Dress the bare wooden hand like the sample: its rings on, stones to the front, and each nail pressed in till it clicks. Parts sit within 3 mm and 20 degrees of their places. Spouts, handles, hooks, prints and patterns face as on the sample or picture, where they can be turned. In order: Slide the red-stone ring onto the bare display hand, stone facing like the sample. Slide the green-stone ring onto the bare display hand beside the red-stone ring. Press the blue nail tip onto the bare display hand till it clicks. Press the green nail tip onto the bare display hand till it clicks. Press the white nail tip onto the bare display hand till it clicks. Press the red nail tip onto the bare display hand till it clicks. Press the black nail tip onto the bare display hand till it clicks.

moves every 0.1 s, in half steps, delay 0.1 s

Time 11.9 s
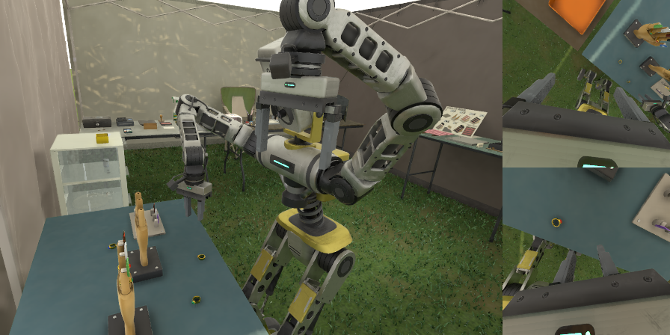C519 R459624474500600500411500547040e442541537 L519533367499600500423500563110e578512392

R521520448500498500500
R527530435
R530540434
R527544440e505514417
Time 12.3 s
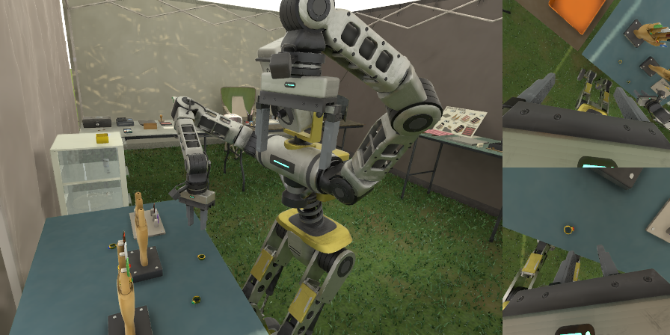C519 R464630462500600500411500546040e441544520 L519533367499600500423500563110e578512392

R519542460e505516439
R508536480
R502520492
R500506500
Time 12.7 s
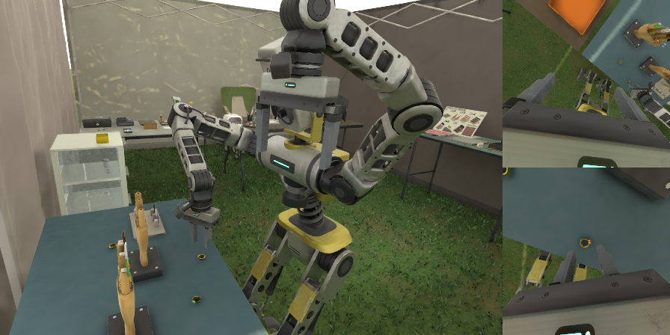C519 R468638454500600500411500546040e442547511 L519533367500600500423500563110e578512392

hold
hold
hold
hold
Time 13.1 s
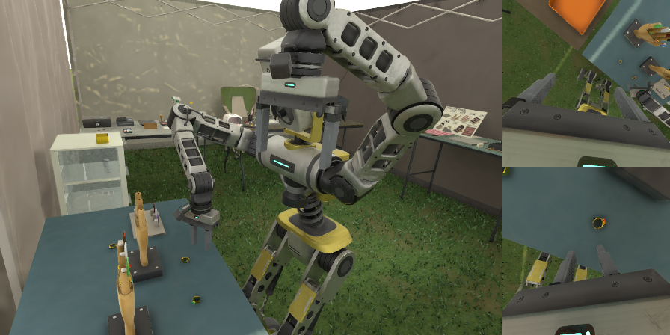C519 R468638454500600500411500546040e442547511 L519533367499600500423500563110e578512392

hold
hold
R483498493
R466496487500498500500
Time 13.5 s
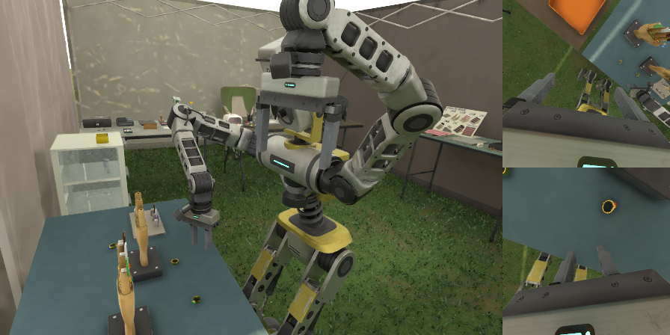C519 R467638454500600500411500546040e441547511 L519533367499600500423500563110e578512392

R451496481500494500500
R442496477500494500500
R448500479500496500500
R462506487500496500500
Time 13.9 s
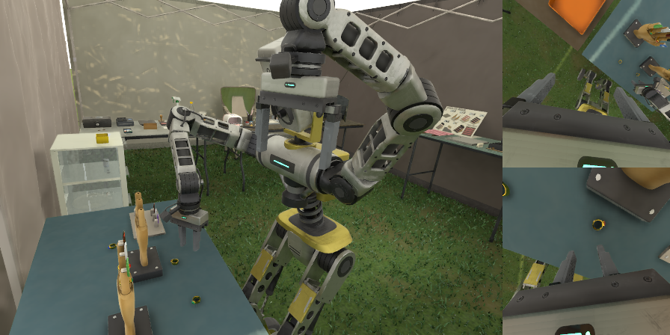C519 R456637450500600500410500543040e440550512 L519533367499600500423500563110e578512392

R480506494
hold
hold
hold
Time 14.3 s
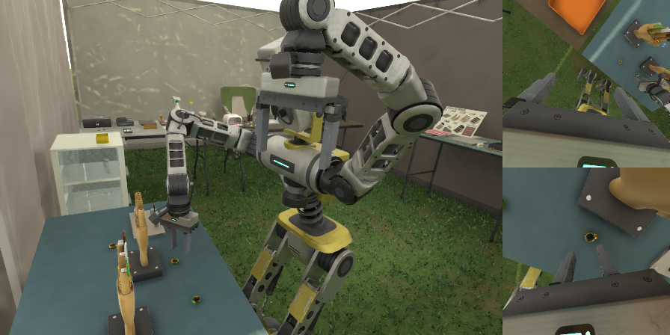C519 R452638449500600500409500541040e440551512 L519533367499600500423500563110e578512392

hold
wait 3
R491498495500504500500
R481498493500506500500
R480500492500506500500
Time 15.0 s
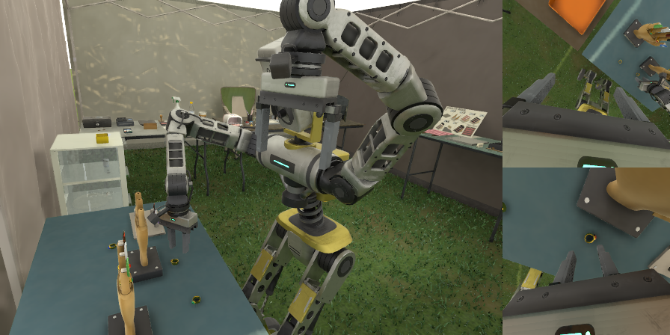C519 R450638448500600500410500544040e440551512 L519533367499600500423500563110e578512392

R483502493500506500500
R488502496
R496500498500502500500
R500500500
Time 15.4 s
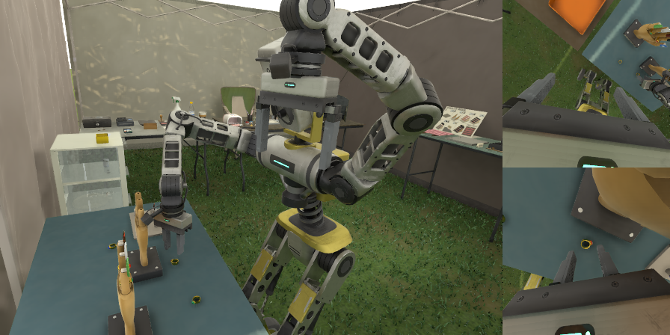C519 R448638447500600500411500546040e440552512 L519533367499600500423500563110e578512392

hold
hold
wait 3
R500516500e502502492
R500532500
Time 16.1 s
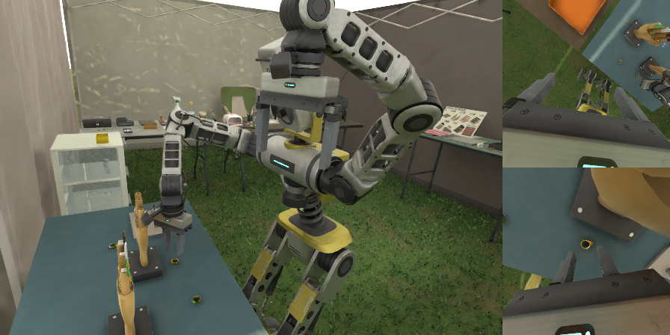C519 R448640447500600500411500547040e440552511 L519533367499600500423500563110e578512392

R500540500
R499540502
R500534500500498500500
R500524500
